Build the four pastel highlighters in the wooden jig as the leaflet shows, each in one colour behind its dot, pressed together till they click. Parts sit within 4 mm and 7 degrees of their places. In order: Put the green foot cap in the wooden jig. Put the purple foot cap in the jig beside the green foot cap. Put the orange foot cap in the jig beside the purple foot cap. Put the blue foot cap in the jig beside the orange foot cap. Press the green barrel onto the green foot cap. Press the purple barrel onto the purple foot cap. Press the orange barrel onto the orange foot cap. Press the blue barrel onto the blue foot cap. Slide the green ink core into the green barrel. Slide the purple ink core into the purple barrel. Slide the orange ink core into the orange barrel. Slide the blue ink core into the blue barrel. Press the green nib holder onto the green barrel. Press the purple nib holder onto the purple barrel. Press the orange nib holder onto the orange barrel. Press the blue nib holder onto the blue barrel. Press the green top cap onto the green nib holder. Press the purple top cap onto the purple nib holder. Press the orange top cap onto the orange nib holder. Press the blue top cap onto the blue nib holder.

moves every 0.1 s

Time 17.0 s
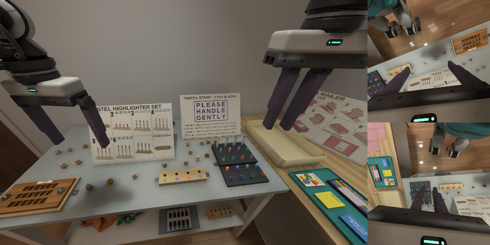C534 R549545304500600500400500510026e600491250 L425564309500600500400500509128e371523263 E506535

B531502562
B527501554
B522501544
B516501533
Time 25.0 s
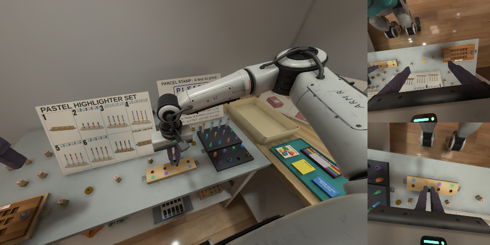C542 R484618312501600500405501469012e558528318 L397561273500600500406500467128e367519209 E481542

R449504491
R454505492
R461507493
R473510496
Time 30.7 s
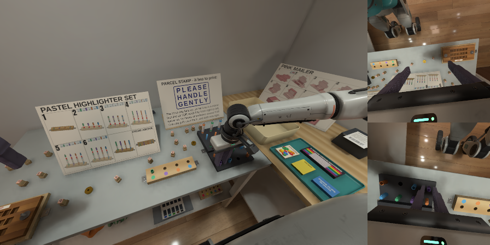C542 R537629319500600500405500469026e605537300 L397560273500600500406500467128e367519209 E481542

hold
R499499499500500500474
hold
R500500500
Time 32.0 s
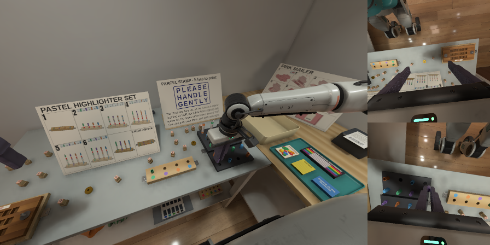C542 R531619319500600500405500469012e602532302 L397560273500600500406500467128e367519209 E481542

R452491496
R448497495
R447499495
R448501494e451496517
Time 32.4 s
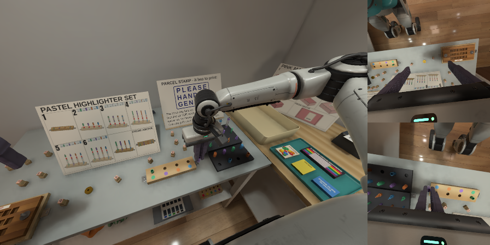C542 R509616316501600500405501469012e581530313 L397560273500600500406500467128e367519209 E481542

R448502495
R448504496
R450505496
R456507496
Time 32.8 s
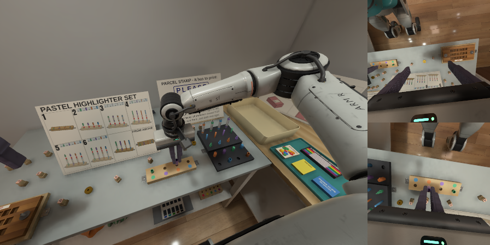C542 R486618314501600499405501469012e558530318 L397560273500600500406500467128e367519209 E481542

R464510496
R478512498
R491513500
R498509500
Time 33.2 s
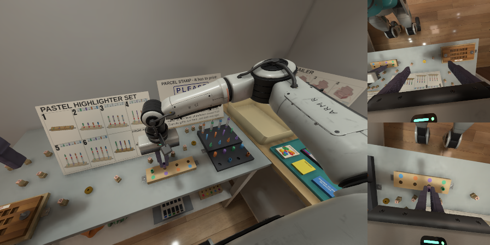C542 R475623313500600500405500469012e547534318 L397560273500600500406500467128e367519209 E481542

hold
hold
hold
R501502501
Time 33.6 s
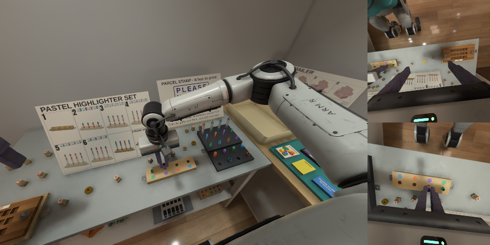C542 R475624313500600500405500469012e547535318 L397560273500600500406500467128e367519209 E481542

R501503501
R501504500
R500505500
R500506500
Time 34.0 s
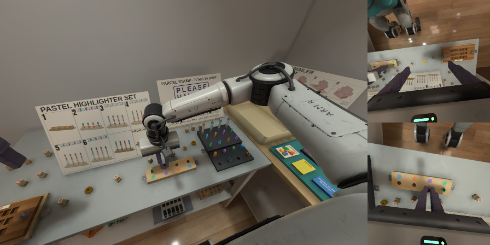C542 R475626313500600500405500469012e547536318 L397560273500600500406500467128e367519209 E481542

R500506500
R500505500
R500505500
R500506500
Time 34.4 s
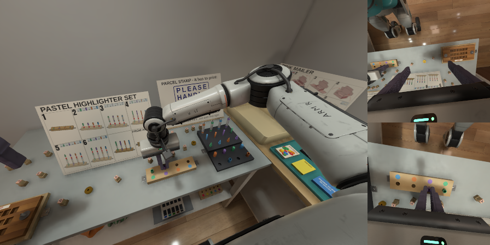C542 R475628313500600500405500469012e547537318 L397560273500600500406500467128e367519209 E481542

R500506500
R500504500
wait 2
R500501500500500500514
hold
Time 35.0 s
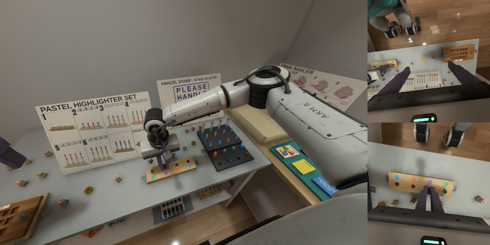C542 R475629313500600500405500469012e547538318 L397560273500600500406500467128e367519209 E481542

hold
hold
R500501500
hold
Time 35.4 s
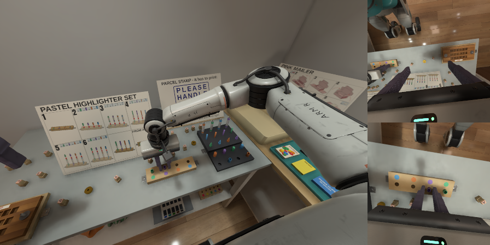C542 R475630313500600500405500469026e547538318 L397560273500600500406500467128e367519209 E481542

R501493500
R503481500e506487500
R512473502e516481500
R526471505e528480499
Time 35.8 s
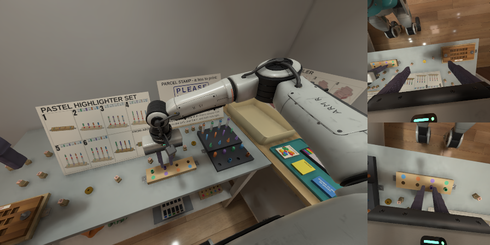C542 R480621314500600500405500469026e550534318 L397561273500600500406500467128e367519209 E481542

R537474507
R544481508
R548487508
R549491508
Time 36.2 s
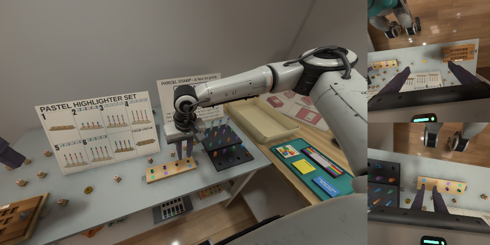C542 R499612317499600500405499469026e570528316 L397560273500600500406500467128e367519209 E481542

R550494509
R550496509e546499483
R550496509e543500480
R550498509e542502477
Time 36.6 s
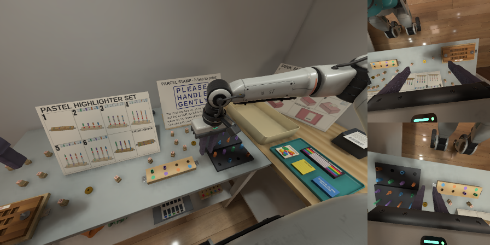C542 R522611322499600500405499469026e592528308 L397560273500600500406500467128e367519209 E481542

R550499509
R550500509
R550501508
R549502508
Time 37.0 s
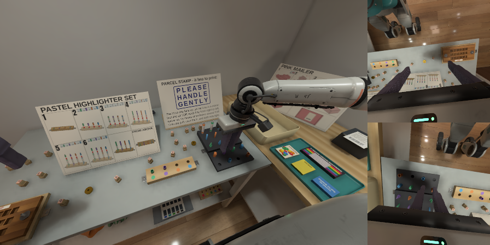C542 R544611325499600500405499469026e610532295 L397561273500600500406500467128e367519209 E481542

R549505509
R550508509
R547513508
R542519508
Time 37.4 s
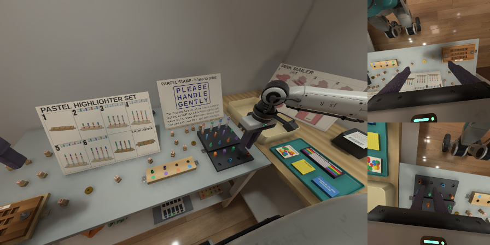C542 R565616329499600499405499469026e621538282 L397560273500600500406500467128e367519209 E481542

R532524506
R519528503
R508527501
R503520501
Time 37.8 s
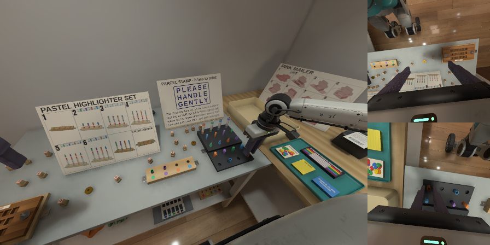C542 R573627331500600499405500469026e623540278 L397561273500600500406500467128e367519209 E481542

R500512500
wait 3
R500500500500500500474
hold
hold
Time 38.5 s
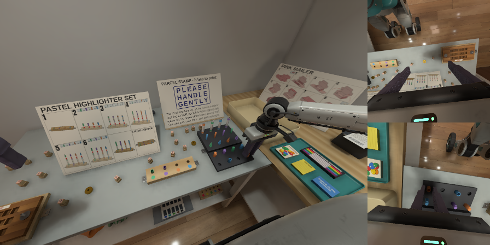C542 R573630331500600500405500469026e623541279 L397561273500600500406500467128e367519209 E481542

hold
hold
hold
hold
hold
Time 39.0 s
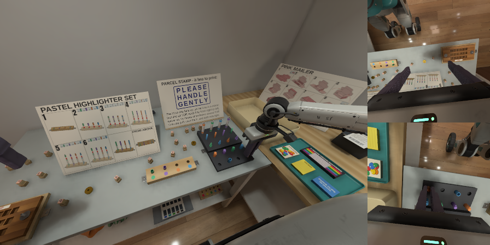C542 R573630331500600500405500469012e623541279 L397561273500600500406500467128e367519209 E481542

R500493500
R499481500
R491475499
R477476497
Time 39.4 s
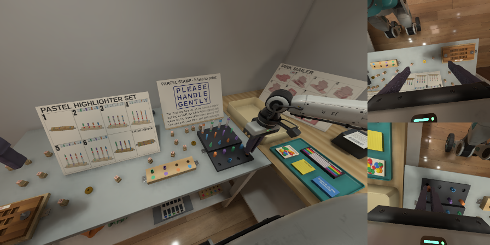C542 R569621330500600500405500469012e623540278 L397560273500600500406500467128e367519209 E481542

R464481495e487489520
R455488494e481486528
R450494492
R448497492
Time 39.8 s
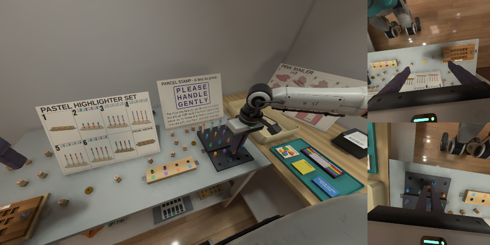C542 R549617327501600500405501469012e615535290 L397561273500600500406500467128e367519209 E481542

R448499492
R448500492
R448501492e461491530
R448501492e460491527
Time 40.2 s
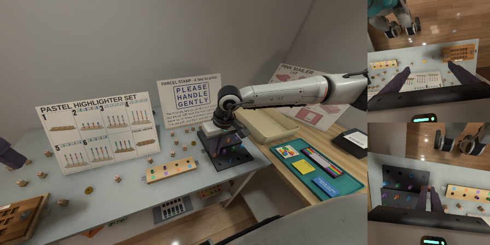C542 R526617323501600500405501469012e599531304 L397560273500600500406500467128e367519209 E481542

R449501492e458494524
R449503492
R449504493
R450504492
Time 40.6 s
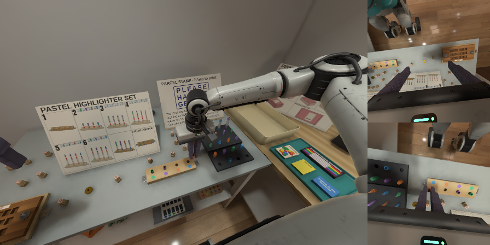C542 R503618320501600499405501469012e578530314 L397560273500600500406500467128e367519209 E481542

R454505493
R462508494
R474510496
R487512499
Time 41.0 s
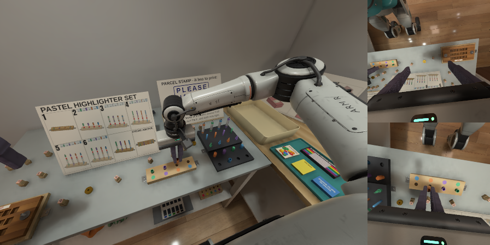C542 R489622317501600500405500469012e561533318 L397560273500600500406500467128e367519209 E481542

R496510500
R500505500
hold
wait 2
R500501500
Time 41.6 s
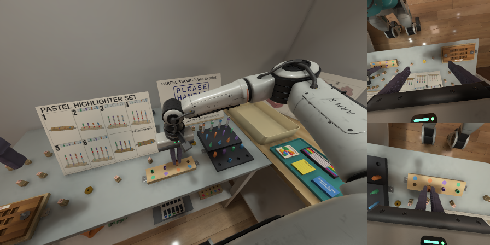C542 R488624317500600500405500469012e560534318 L397560273500600500406500467128e367519209 E481542

R499502499
R499504499
R500505500e498499500
R501506500
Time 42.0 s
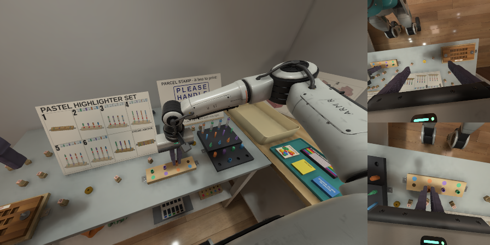C542 R488625317500600500405500469012e560535318 L397560273500600500406500467128e367519209 E481542

R500505500
R500505500
R500506500
R500506500
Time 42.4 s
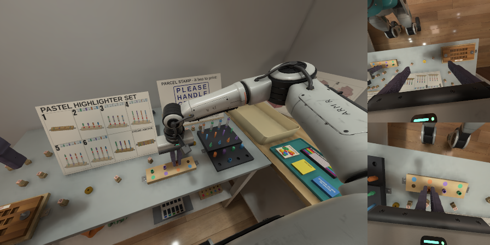C542 R488628317500600500405500469012e559536318 L397560273500600500406500467128e367519209 E481542

R500505500
R500504500
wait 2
R500500500500500500514
hold
